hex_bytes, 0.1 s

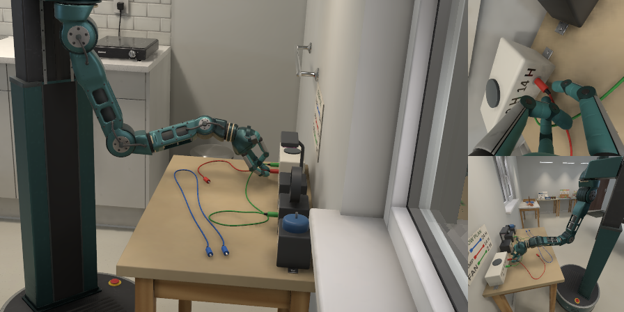R 143 679 1838, 67 74 -5, -73 68 6, 30, tips 0 29 106, 18 10 152, -17 10 153. Base. Camera 1487, 2 33 94, 100 -5 0

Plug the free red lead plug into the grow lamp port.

8037EB7BF7FF813815CD2800800800800800800800800800800800800
